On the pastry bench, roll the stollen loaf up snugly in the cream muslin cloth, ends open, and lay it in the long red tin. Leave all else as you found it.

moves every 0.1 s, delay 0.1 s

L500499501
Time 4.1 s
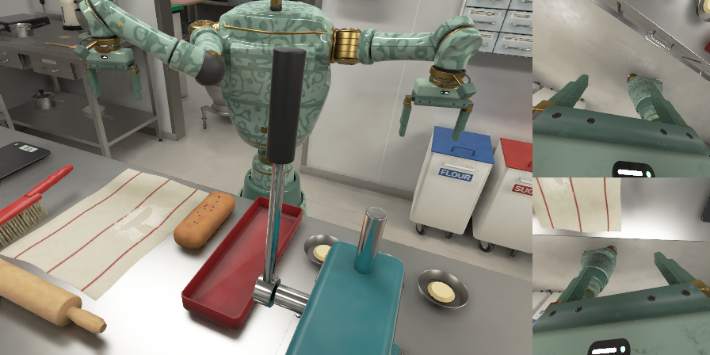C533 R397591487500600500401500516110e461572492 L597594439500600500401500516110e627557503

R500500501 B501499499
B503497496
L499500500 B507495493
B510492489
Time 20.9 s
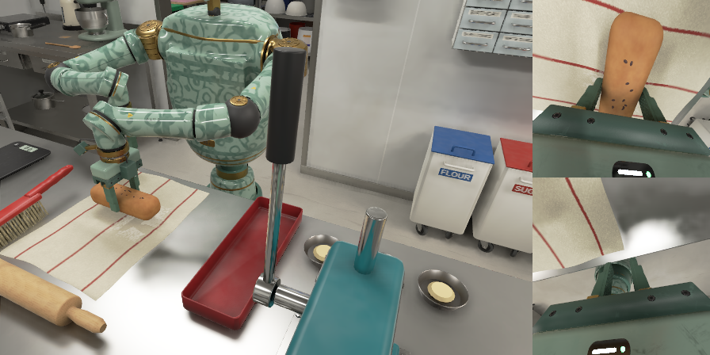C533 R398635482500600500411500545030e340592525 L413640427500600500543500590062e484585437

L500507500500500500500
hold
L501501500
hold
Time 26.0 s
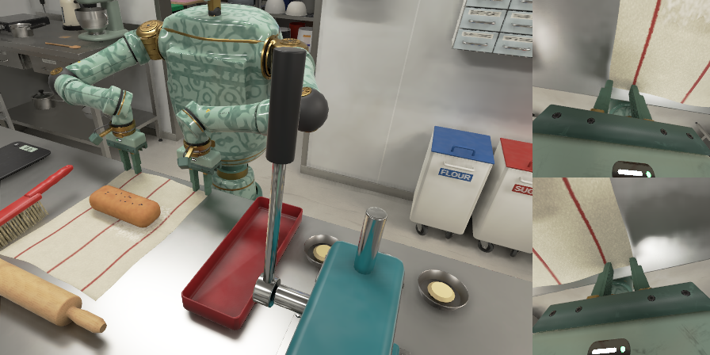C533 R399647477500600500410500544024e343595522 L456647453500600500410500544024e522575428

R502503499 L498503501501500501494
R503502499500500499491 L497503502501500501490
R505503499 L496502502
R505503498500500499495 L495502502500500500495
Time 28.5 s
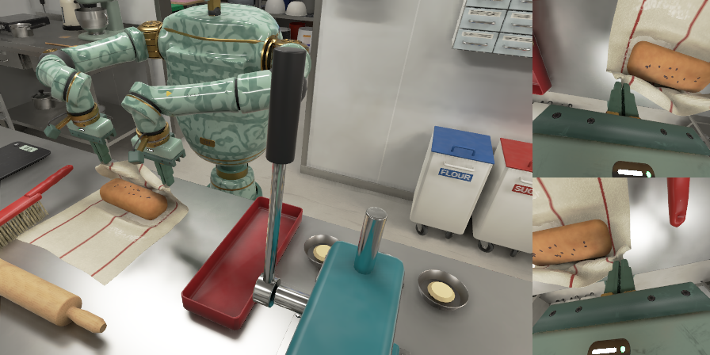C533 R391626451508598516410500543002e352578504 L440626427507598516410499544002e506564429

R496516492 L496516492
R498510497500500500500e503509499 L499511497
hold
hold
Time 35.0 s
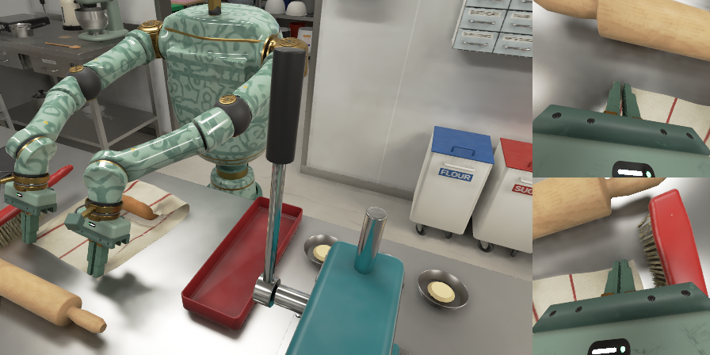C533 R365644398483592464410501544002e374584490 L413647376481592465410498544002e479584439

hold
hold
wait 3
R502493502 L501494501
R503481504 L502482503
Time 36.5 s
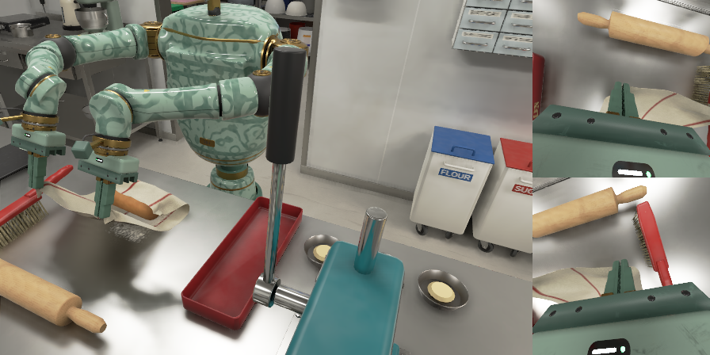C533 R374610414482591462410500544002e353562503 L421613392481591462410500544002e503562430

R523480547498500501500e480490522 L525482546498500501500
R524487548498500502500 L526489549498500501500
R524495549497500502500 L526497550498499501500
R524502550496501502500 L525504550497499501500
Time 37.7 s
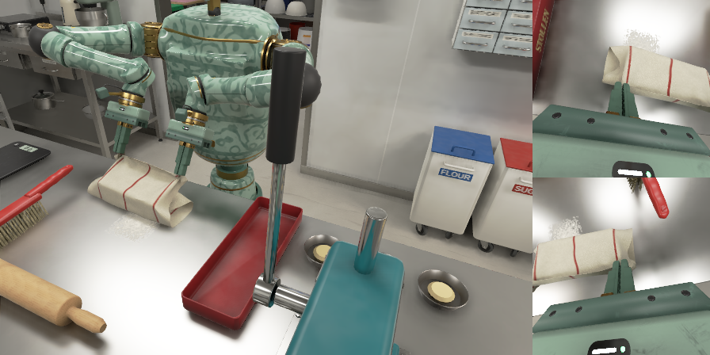C533 R399626464475583449410500544002e346561511 L446628441476583450410500544002e515565428

R498525497e503508495 L499525498
R497518495e501503497 L497518495
R498510497e501500498 L498511496
R500503499
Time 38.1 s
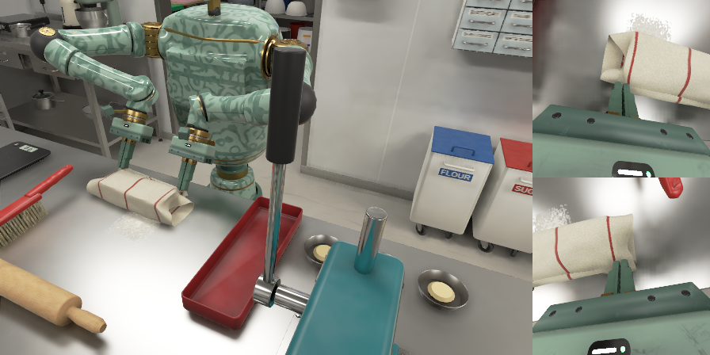C533 R398636463476583449410500544002e347563509 L445638440476583450410500543002e515571428

hold
hold
hold
R500500500500500500528 L500500501500500500528
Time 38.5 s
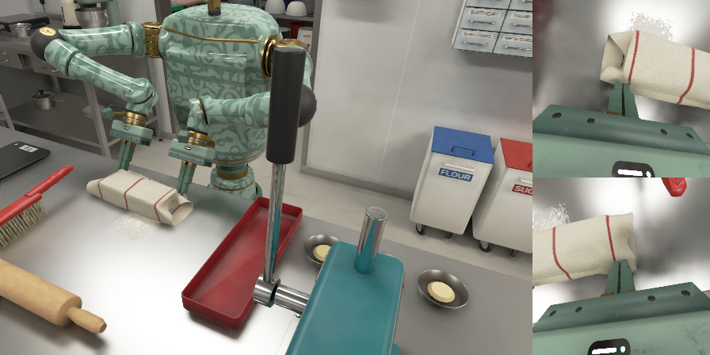C533 R398636463476583449410500544002e348563509 L445639440476583450410500544002e515571428

hold
hold
hold
R500496501 L500497500500501500500
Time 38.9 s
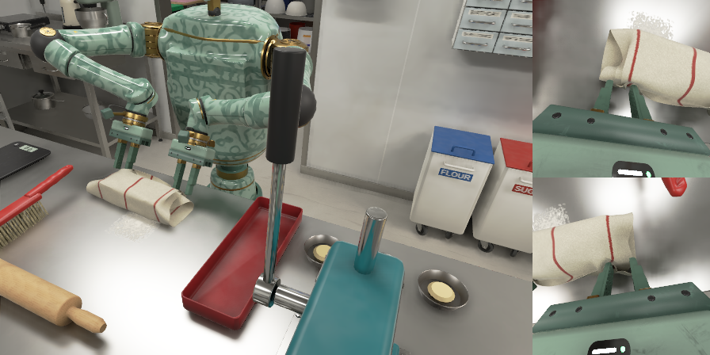C533 R398636462476583449410500544030e348563509 L445639440476583450410500544030e515572428

R501487502 L501490501500504499500
R499477504502500499500 L500482503501508497500
R493469508507500497500 L498474504502513495500
R486468512512500495500 L494471503502518492503
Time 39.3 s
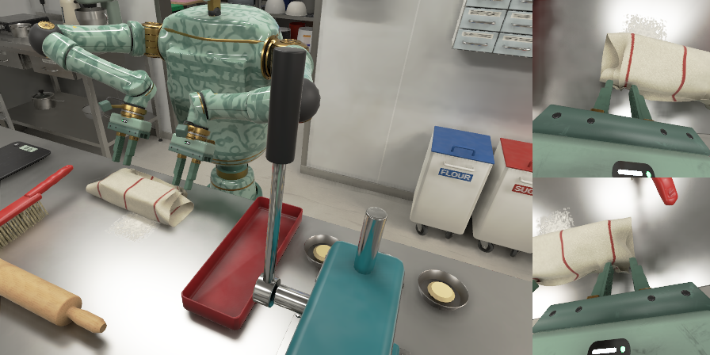C533 R397627464477585453410500544030e345558513 L445632441473585454416503554030e518566428

R480474515515500493500 L488476502503524490500
R477481515517500492500 L483485500504527489510
R476484515518500491500 L479493499504529489500
R477485514518500491500 L478497498504529489513
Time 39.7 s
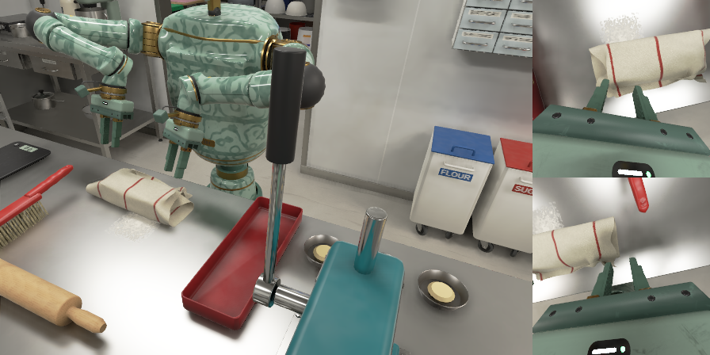C533 R388618471487596474410500544030e338553527 L438625441473591469443511581043e517561429

R477485515517500491500 L478499498504529489500
R479486514516500492500 L479500498504529488513
R483488511513500494500 L479500497503529488500
R488492508509500496500 L479499497503529489512
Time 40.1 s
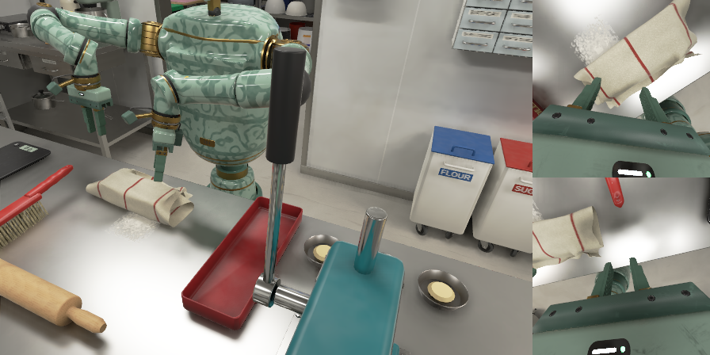C533 R379613476499600496410501543030e335551535 L429625440480597485484512598069e509562429

R495496504505500498500 L480499497504529489500
L481499497504528489513
R500500501 L481499497503527490500
L484499497502524491516
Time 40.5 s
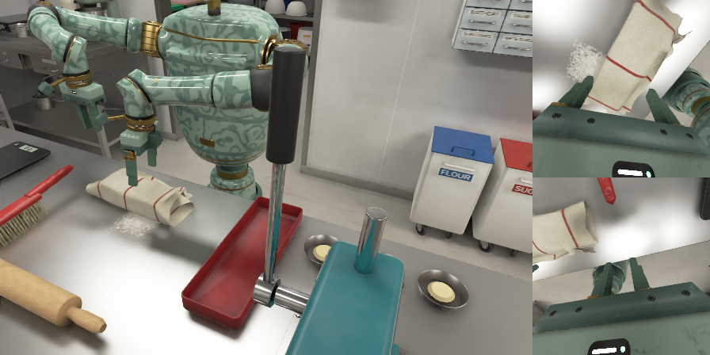C533 R378612477500600500410500543030e335551535 L421625439493600497527504596094e496564431

L488499498502517493500
L493499499501511496500
hold
L500499500
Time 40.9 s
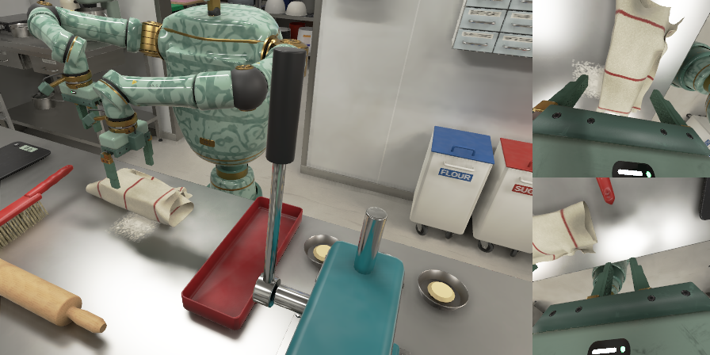C533 R378612477500600500410500544030e335551535 L417624438500600500544500590110e489565433

hold
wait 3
L501500501
hold
hold
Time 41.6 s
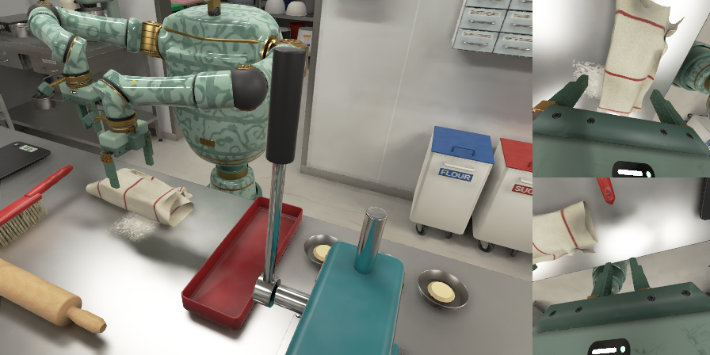C533 R378612477500600500410500544030e335551535 L417624438500600500544500590110e489565433

L502506503500502499500
L504513506500503499500
L504522506500503500500
L503528504500502500500
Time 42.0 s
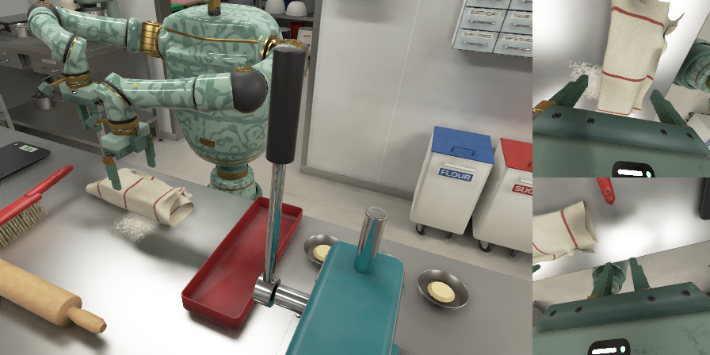C533 R378612477500600500410500544030e335551535 L418628439501600500546500589110e489568433

L502530502500501500500
L500527500500501500497
L499522498
L499516498500500501497
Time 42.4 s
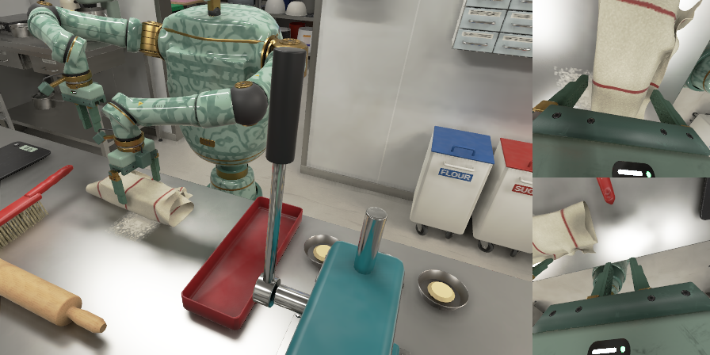C533 R378612477500600500410500544030e335551535 L419640440501600500548499588107e489576433

L500509499
L500503500499500500497
hold
L500499500500500500497
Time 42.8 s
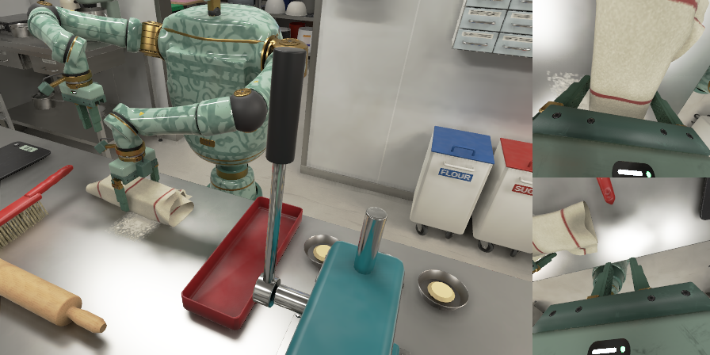C533 R378612477500600500410500544030e335551535 L418644439501600500548500588101e489577434

hold
L501499500500500500497
hold
L500499501500500500497
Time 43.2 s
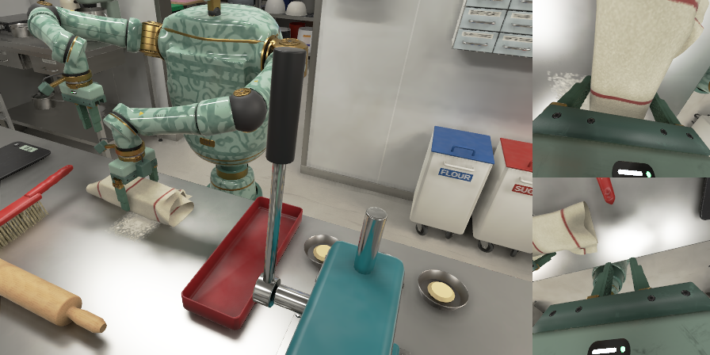C533 R378612477500600500410500544030e335551535 L418644439501600500548500588095e489577433

L500500501
L500500501500500500497
hold
L500499500500500500497
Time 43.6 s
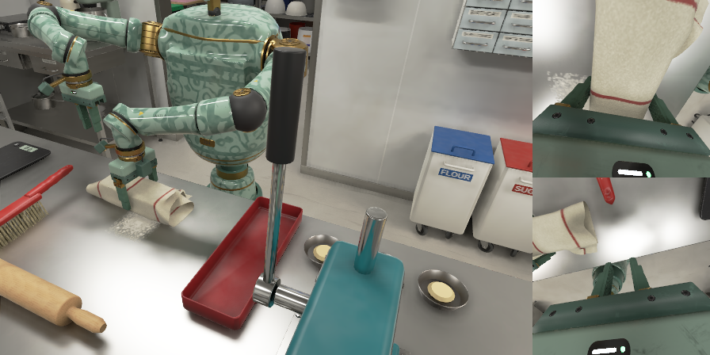C533 R378612477500600500410500544030e335551535 L418644439501600500548500588089e489577434

hold
L500499500500500500497
hold
L501500501500500500497
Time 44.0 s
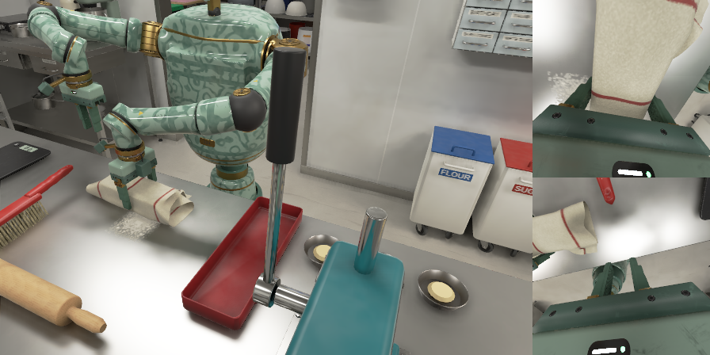C533 R378612477500600500410500544030e335551535 L418644439501600500548500588083e489577434

hold
hold
L500500500500500500497
hold
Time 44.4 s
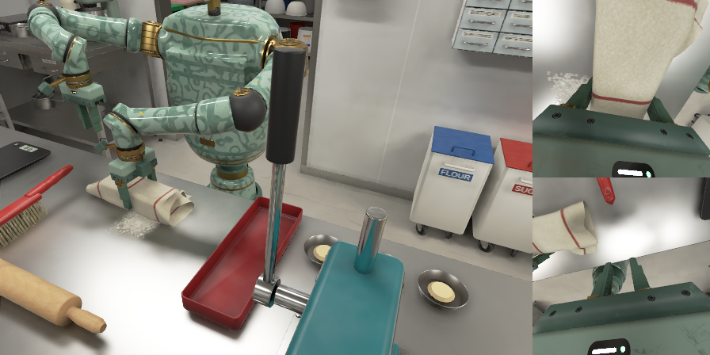C533 R378612477500600500410500544030e335551535 L418644439501600500548500588078e489577433

L500500501500500500497
hold
L500500501500500500497
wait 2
L503491499
L506482497
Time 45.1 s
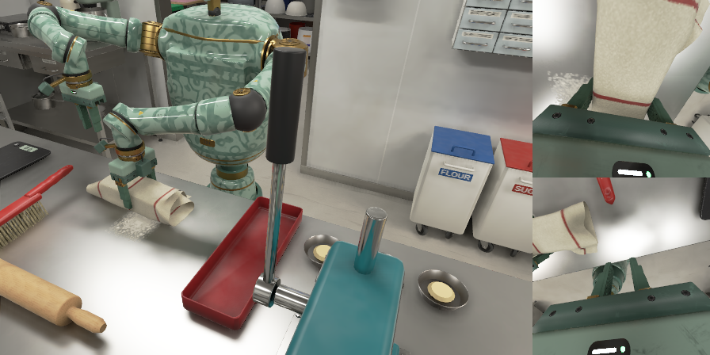C533 R378612477500600500410500544030e335551535 L418644439501600500548500588078e489577433

L510470492500501501500
L516462489500504501500
L523465484500511501500
L529473479499518502500
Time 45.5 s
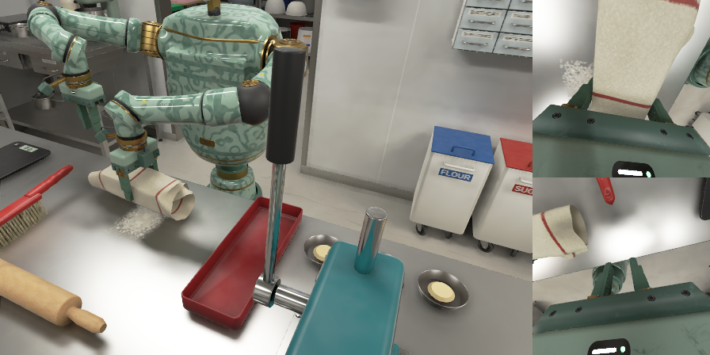C533 R378612477500600500410500544030e335551535 L424631436500600500552500585078e497569430

L532484476499523502500
L532492475499526502497
L532497476499527503500
L532498477499526503500
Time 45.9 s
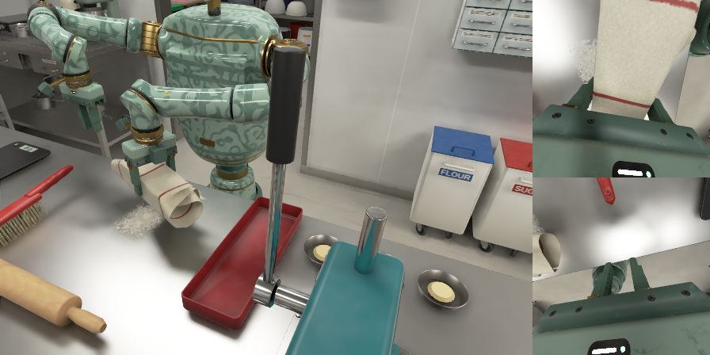C533 R378612477500600500410500544030e335551535 L437626425496600499578504562078e513572428

L532498477499526503500
L531497476499527503500
L532497476499527503500
L532498476499527503500
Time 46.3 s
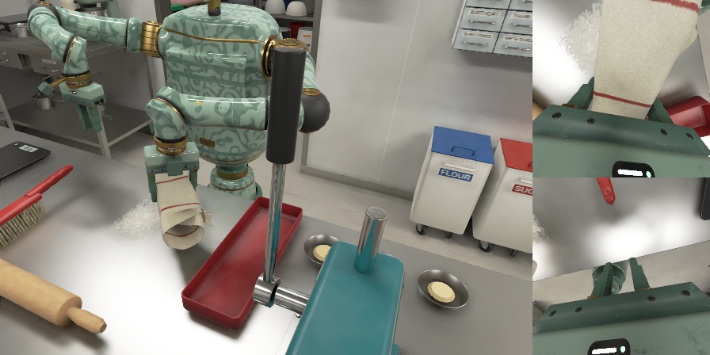C533 R378612477500600500410500544030e335551535 L451626415491600501596508528078e528576429

L532498477499527503500
L532498477499526503500
L536499476499525506500
L539502476500524509500
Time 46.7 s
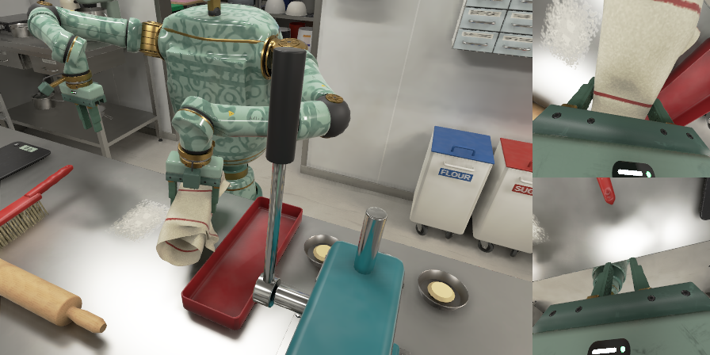C533 R378612477500600500410500544030e335551535 L465626404487599504598513489078e539580432

L539503479501520511500
L535504483502515511500
L526503488502510509500
L517502493502506506500
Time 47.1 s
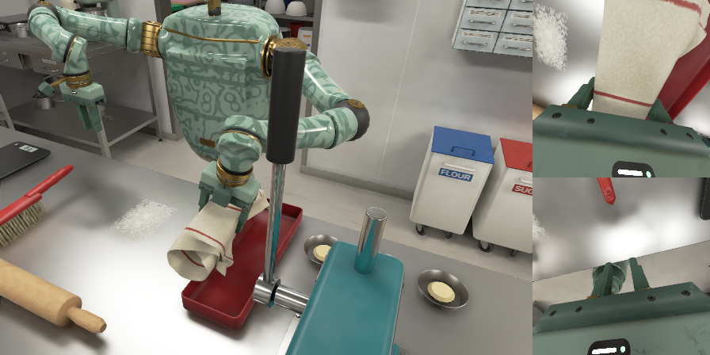C533 R378612477500600500410500544030e335551535 L480628396473596511589529464078e549584437

L508500497501503503500
hold
hold
hold
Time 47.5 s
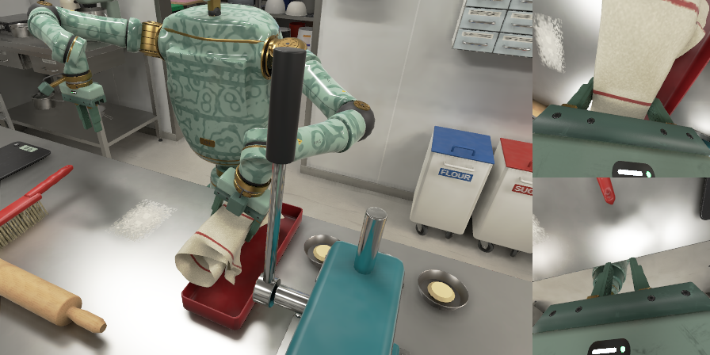C533 R378612477500600500410500544030e335551535 L483628394470594514586533461078e550585438

hold
hold
L500497501
hold
hold
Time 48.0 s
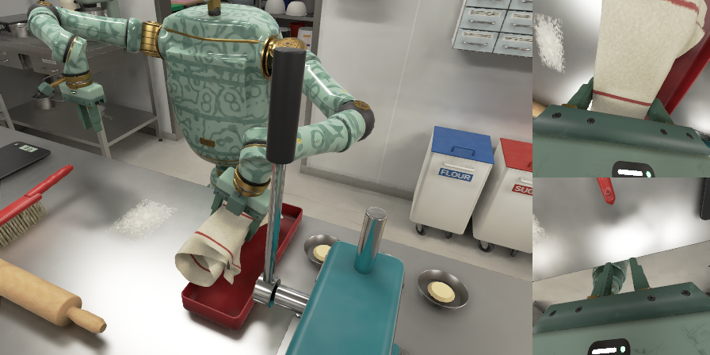C533 R378612477500600500410500544030e335551535 L483628395470594514586533461078e550584438

hold
L501499501
L504504499500501500500
L509510496
L513514494498500498500
L516515493497500494500
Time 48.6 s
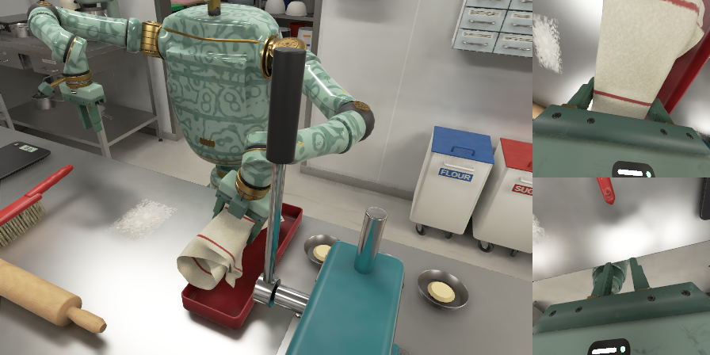C533 R378612477500600500410500544030e335551535 L486631393470594514586533460078e551586438

L516513493495500489500
L515511494493500487500
L510511496493500487500
L506512498494500488500
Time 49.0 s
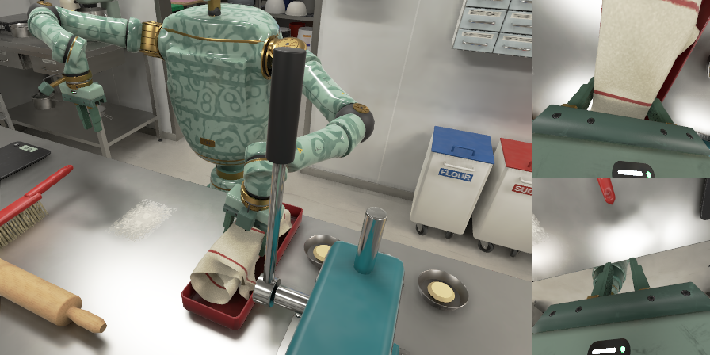C533 R378612477500600500410500544030e335551535 L492638390486599506590515459078e550586438

L502511499495501490500
L501509500496501492500
L500504501498500496500
hold
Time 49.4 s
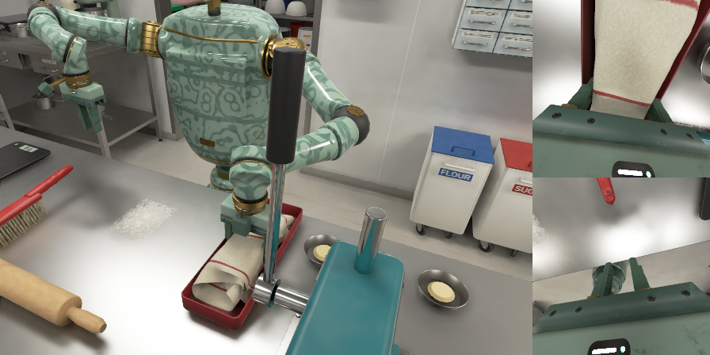C533 R378612477500600500410500544030e335551535 L493643390500600500591500458078e547588437

hold
hold
L500500501500500500510
L500500501500500500508
hold
